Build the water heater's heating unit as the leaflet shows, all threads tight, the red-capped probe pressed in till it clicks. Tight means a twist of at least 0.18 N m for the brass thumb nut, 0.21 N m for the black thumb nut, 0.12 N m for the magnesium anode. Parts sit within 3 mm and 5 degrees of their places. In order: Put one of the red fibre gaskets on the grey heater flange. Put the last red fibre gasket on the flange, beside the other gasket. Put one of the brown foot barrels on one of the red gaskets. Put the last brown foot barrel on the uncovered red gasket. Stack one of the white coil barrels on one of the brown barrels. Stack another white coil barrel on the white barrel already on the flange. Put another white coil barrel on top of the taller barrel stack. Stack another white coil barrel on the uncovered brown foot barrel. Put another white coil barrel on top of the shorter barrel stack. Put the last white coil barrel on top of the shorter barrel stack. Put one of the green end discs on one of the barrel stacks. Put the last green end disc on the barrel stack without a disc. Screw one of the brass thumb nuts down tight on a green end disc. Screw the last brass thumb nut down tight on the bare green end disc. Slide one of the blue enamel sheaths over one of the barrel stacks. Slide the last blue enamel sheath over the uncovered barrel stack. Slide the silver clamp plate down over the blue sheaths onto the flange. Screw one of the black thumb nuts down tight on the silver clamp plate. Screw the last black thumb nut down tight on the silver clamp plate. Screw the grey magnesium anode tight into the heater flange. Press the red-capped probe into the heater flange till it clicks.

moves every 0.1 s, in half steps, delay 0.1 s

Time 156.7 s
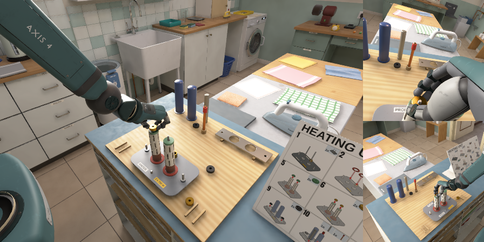C537 R476602380488591538595500531017t520529624i524560625m506562624e422483311

R499502506468460486500t500496500i499505500m500505501
R498500508462448480500t498495500i500508500m500507501
R496498509463442476500t497497500m500505501
R494498507466438471500t497499500i501504500m500502501
R494498507469436468500
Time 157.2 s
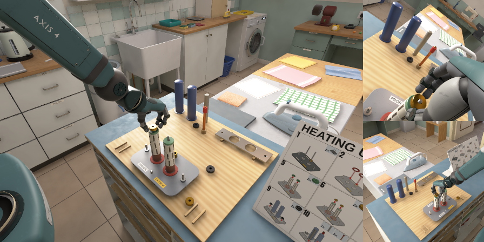C537 R476603380495600507575500566030t517524624i523569625m506569625e421484312

R492500506474436465500t499500500
R491500504477436461500t499500500
R489502501482440458500
R490502500487448462500t499504500i500496500m501495500
R494502500492468475500
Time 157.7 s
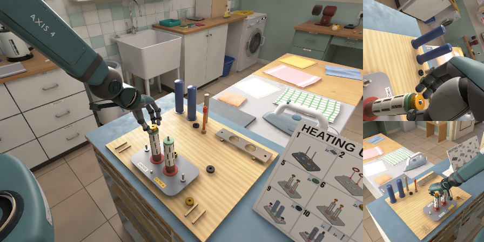C537 R475603380531595492527500596030t515524624i524569625m506569625e420483312

Rt500504500i500496500m500495500
R500500500500498498500t500499500i500496500m500495500
Ri500496500m500495500
Ri500496500m500497500
Ri500496500m500500499
Ri500496500
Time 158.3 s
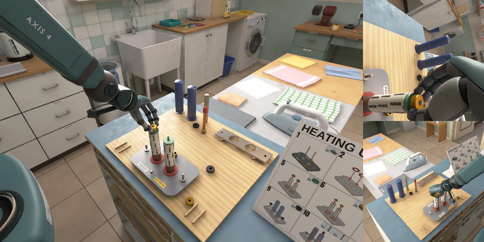C537 R475603380539592493518500598022t515525624i524562625m507562626e420483312

Rt500505499i499498499m500496498
Rt501515497i498494498m499491498
Rt502523493i498490496m499487495
Rt502523493i498489496
R502500500500502502500t502521494
R504500501503516513500t501516496i499492498m500490496
R506498500506530524500
R506498500509538529500
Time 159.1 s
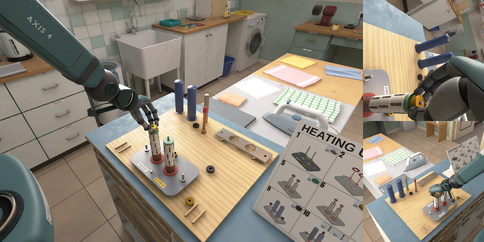C537 R475603380535593492522500597018t515528624i523560625m506561625e420483312

R506500500511542530500t501518495m499489496
R507500498516544529500t503520493i498492497m498488495
R507500496516546527500t505523492m498487494
R508500494518548525500t507524492i498492497m499485494
R508500492520548526500
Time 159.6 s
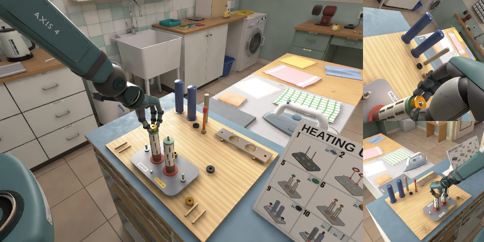C537 R475603381507600496556500583016t511529624i523558625m506562625e421484313

R506500493523546522500
R504500493524546520500
R504502491526544519500t511523493m498484493
R502504490527542517500
R500504490529540516500t514523493
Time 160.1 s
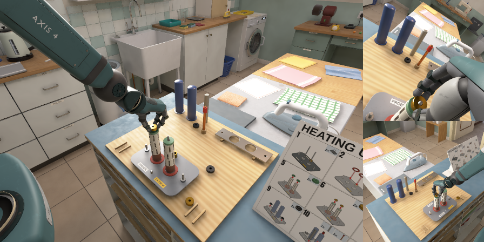C537 R476602380489598518585499553016t508529623i524559625m507562626e421483311

R500506492528536513500i498490496m499486494
R500506494516522508500t516522492
hold
R499506498500502502500
Rt517523492
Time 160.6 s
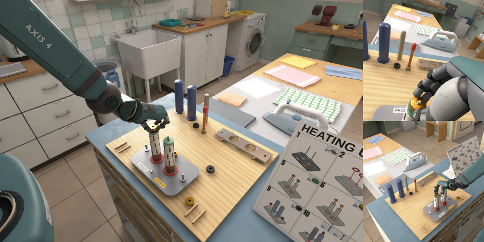C537 R476602380488591539595499531015t508530623i523559625m506561625e421483311

Rt513517495i499493497m500489495
Rt505506499i500497499m500496499
Rt499499500i500501500m500501500
Rt499497500i499503500m499503500
Rt500495500i499504500m499505501
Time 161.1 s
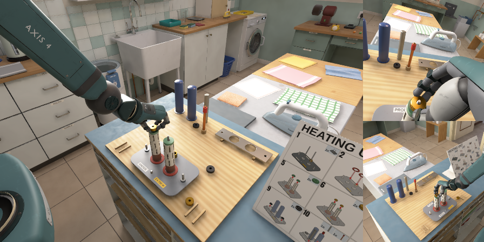C537 R476602380488591539595499531017t508529623i524560625m506562625e421483311

Rt504492501i500510500m500510501
Rt506495501i500509500m501511501
Rt506498501i500506500m501511501
Rm501503500
Rm500498500
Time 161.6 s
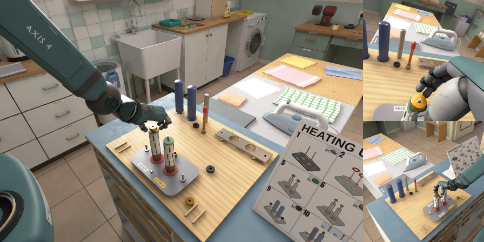C537 R476603379487591539595500531035t513522624i523571625m506573625e422483311

Rt501501500
hold
Rm500499500
R502496499
R506474491498500500500
R514452479492500498500
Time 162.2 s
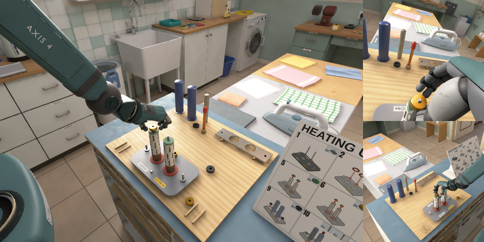C537 R476603379487591538595500531033t514523624i523571625m506571625e421483311

R527450451485496494500
R539464427475494492500
R543484420471488491500
R541502426470484488500
R537528435470480486500
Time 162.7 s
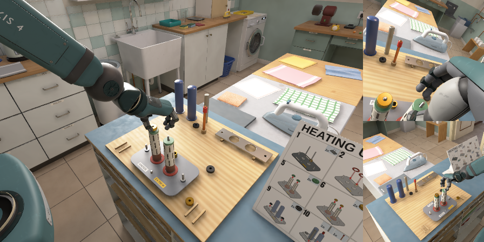C537 R483593366491597523594500535033t514523624i523571625m506571625e413481301

R533552442472476487500
R532570448472476487500
R531576450475476485500
R529580450477476484500
R527584449478476482500
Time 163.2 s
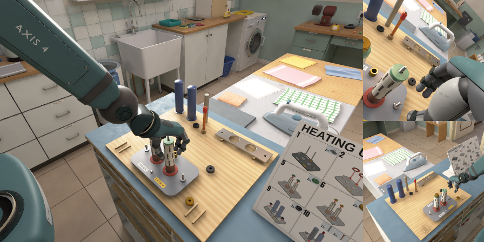C537 R492607351501600498584500554033t514523624i523571625m506571625e424483306

R525588451478476482500
R524588452478476482500
R520574460482482483500
R516554469487488486500
R508530484494494492500
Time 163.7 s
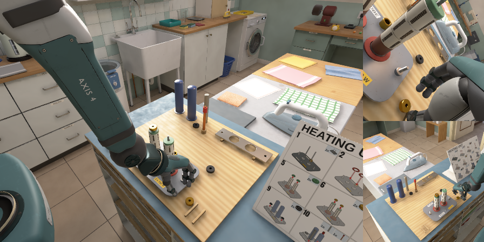C537 R499629338518596481571500570033t514523624i523571625m506571625e447493314

hold
hold
hold
R500500498
R504504501
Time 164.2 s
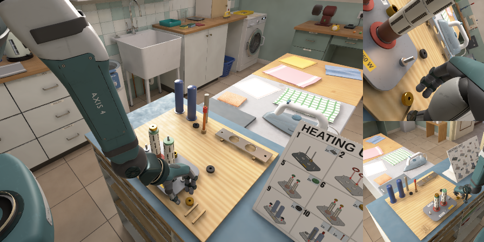C537 R500633336522595479570500572033t514523624i523571625m506571625e451496315

R516522508
R530540514
R526548511
R511540505
R500522500
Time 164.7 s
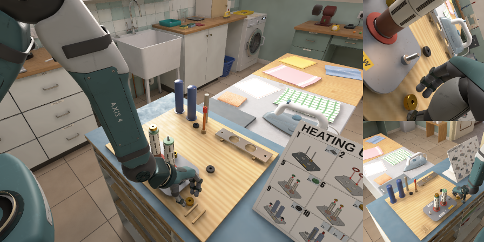C537 R504639338522595479570500572033t514523624i523571625m506571625e458502318

hold
hold
Rt501504500i500496500m500495500
hold
Rt500504500m500495500
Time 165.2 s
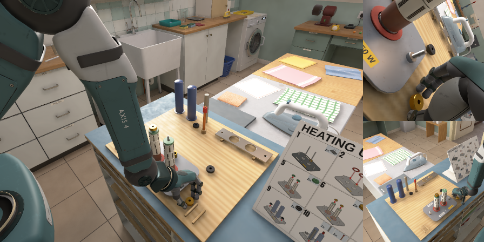C537 R504642338522595479570500572029t515525624i523569625m506568625e461504319

Rt500504500i500496500m500495500
Rt500504500i500496500m500495500
Rt500504500m500495500
Rt500499500i500496500m500500499
Ri500496500m500501499
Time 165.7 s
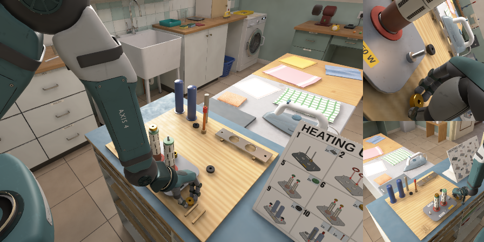C537 R504642338522595479570500572021t515528625i523564625m506563626e461504319

Rt500503499i500501500m500498499
R500502500t501508498i500500499m500495499
Rt501511498i500499499m500494499
Ri500498499
Rt500508498
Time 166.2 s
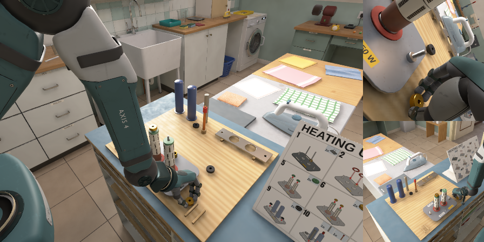C537 R504642338522595479570500572019t515529624i524564625m507563625e461504319

hold
Ri500497500
R500500500
R500492500
R500482502500498500500
R497460514500496500500
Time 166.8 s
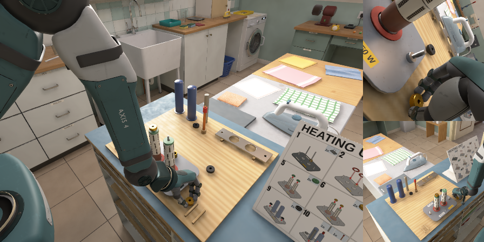C537 R504642338522595479570500572019t515529624i524564625m507563626e460504319

R489438528500492500500
R484418539500488500500
R483406545500486500500
R482400549500486500500
R479400550500486500500
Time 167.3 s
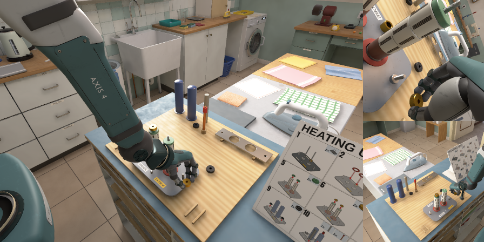C537 R502625345524595480564500577019t515529624i524564625m507563626e444492315

R479400552500486500500
R478402556500486502500
R476408562500484502500
R472422563500484500500
R472462553500486500500
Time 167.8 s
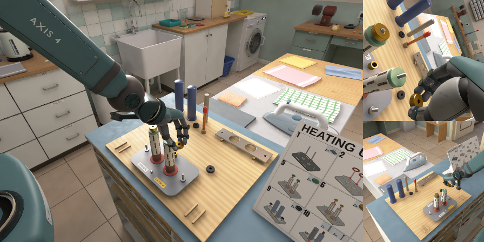C537 R496599359526595483553500585019t515529624i524564625m507563626e422483307

R476502537500490500500
R486518521500494500500
hold
Ri499497499m500494497
hold
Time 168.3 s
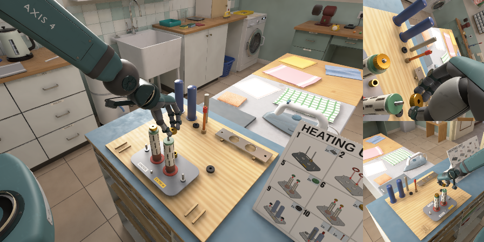C537 R492596368528595486545500589019t515529624i524564625m507563626e420482307

R498500501
R488504497500498500500
R477506494
R481508495
R492508498
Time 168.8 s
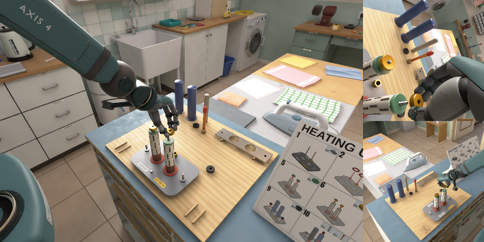C537 R489596367528595486544500590019t515529624i524563625m507562625e419482306

R500506500
R500504500500500500500
R498504500
R500506500
R502506500
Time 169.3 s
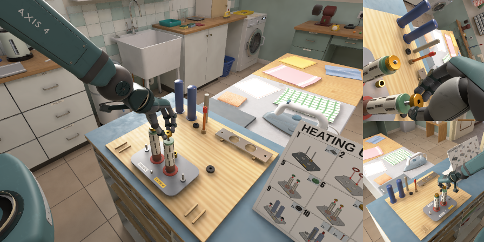C537 R488598367528595486544500590019t515529624i524563625m507562625e419482307

R500504500
hold
hold
hold
R500504500
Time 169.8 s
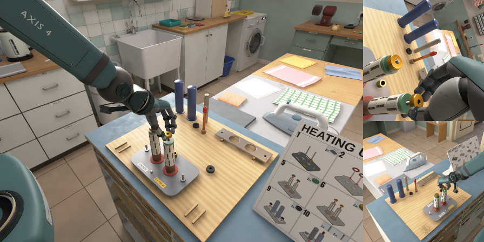C537 R488599367528595486544500590019t515529624i524563625m507562625e420482307

R500510500
R500512500
R500510500
R500506500
R500502500
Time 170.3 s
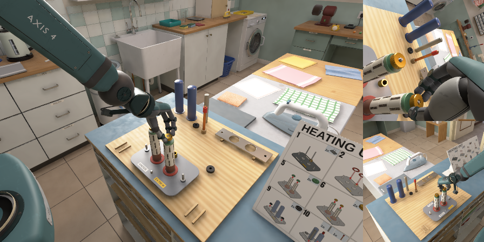C537 R488601367528595486544500590019t515528624i523563625m507562625e421483309

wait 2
Rt501504499i500499500m500497499
Rt500499500i500500501m500499500
Rt500498500i500502500m500502500
Rt500496500i500504500m500504500
Rt500497500
Rt500499500
Ri500502500m500503500
hold
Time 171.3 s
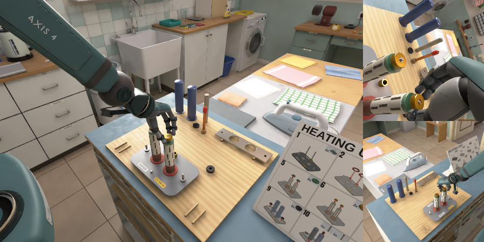C537 R488602367528595486544500590027t515524624i524567625m507566625e422483309

R502500500501504502500
R502500500504512507500
R502498499507520514500
R502498499510524517500
R504498499512528517500
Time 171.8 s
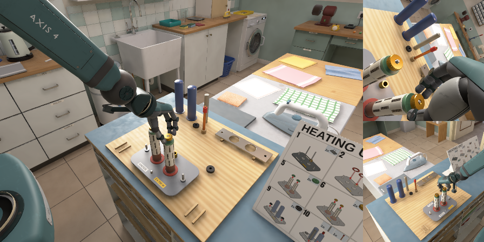C537 R488601367520597488553500585029t515525624i524568625m507568625e422483309

R504500499513528516500
R504500499513528516500
R503500497513528514500
R503498497512524511500
R502498499510520509500
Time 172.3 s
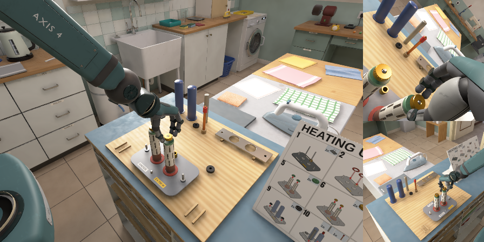C537 R489601367504600496573500569029t515525624i524568625m507568625e423483309

R488500505507510506500
R465502516503496503500
R476500498500498500500
R519500455500512500500m499500500
R550500449500518500500m499497499
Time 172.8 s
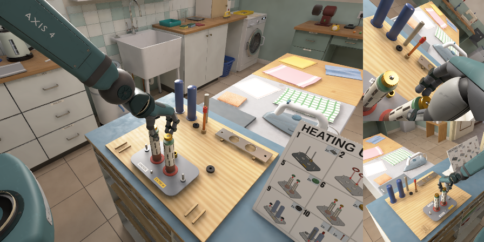C537 R485601367500600500577499564031t515525624i524568625m508573626e421483308

R548502481m498494499
R518500525498496501500m500498500
R479500559498484500500
R454500550500482500500
R451500517
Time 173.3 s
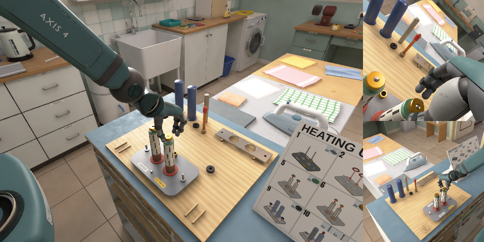C537 R489601370500600500576500565033t513521625i524569625m506568625e424484310

R478500474502502500500t502503500
R524500438500516500500
R551500445500520500500
R548502483
R520500526500496500500t500499500i499496499
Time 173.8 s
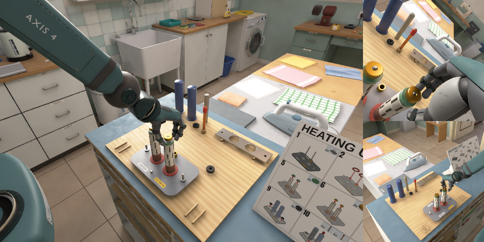C537 R491602362500600500581500559030t516525624i524571626m507569626e422483307

R480500557498484500500
R455500549500482500500
R451500517t504504500
R478500474500502500500
R524500438500516500500t500501500
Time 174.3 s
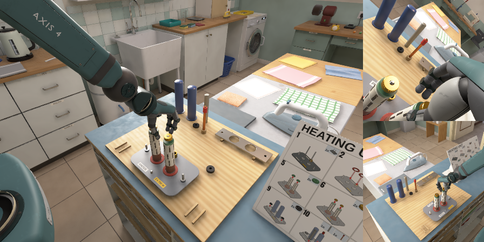C537 R484602370500600500575500566029t515524625i523568625m507568626e422483309

R550500447500520500500
R548502483i500499500
R518500525500496500500
R478500556500484500500
R455500549500482500500
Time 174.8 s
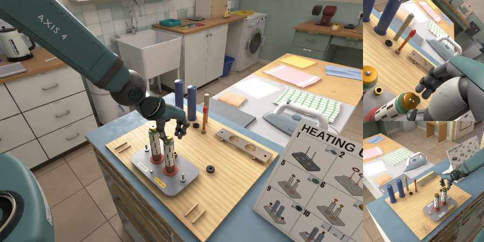C537 R491602366500600500579500562031t513523625i524569625m507569626e424484309

R451500517500488500500
R478500474500502500500
R524500438502518500500
R550500447500520500500m500499499
R548502483m499494498
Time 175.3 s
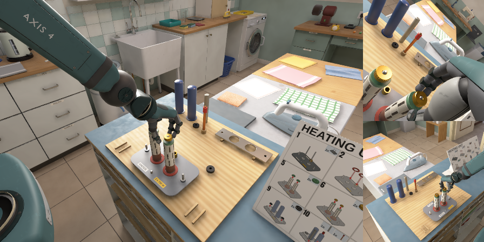C537 R488601364500600501579499561033t515524625i525573626m507571626e421483307

R520502526500496500500m500499500
R480500557500486500500
R455500549500482500500
R451498517
R478500474500502500500t502503500
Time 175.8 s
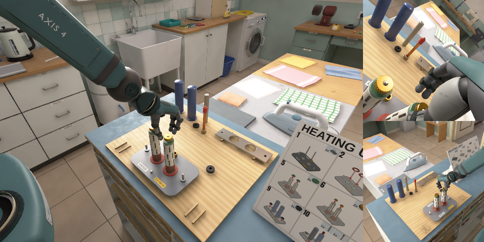C537 R486602371500600500575500566031t514523625i524569625m507569626e424484310

R524500438500518500500
R550500447500520500500
R548502483m499494498
R518502525500496500500i499496499m499499499
R478502556500484500500i500499500
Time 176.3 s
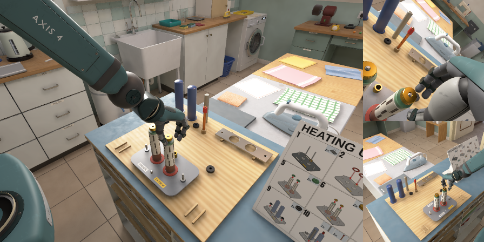C537 R492602363500600500581500559029t515525625i524569625m507569625e423483308

R467500543500486500500
R485498500500498500500
R502500476500506500500t502503499
R505500481t500501499
hold
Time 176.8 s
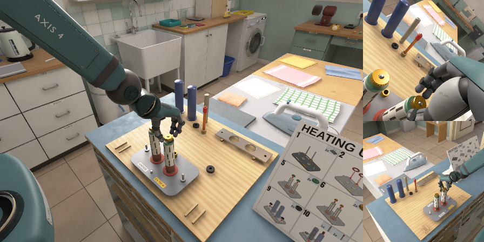C537 R488602367500600500578500563029t516525624i524569625m506569625e423483309

hold
R500500500
R488500505500496500500
R465500516500490500500
R475500500500496500500
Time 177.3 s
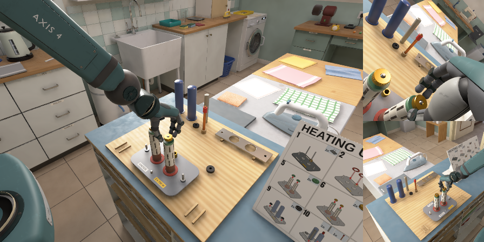C537 R487602368500600500577500564029t515525624i524569625m506569625e423483309

R519500457500514500500
R548500448500520500500m500496500
R548500483m500494499
R520500528500496500500m500498500
R479500559500484500500
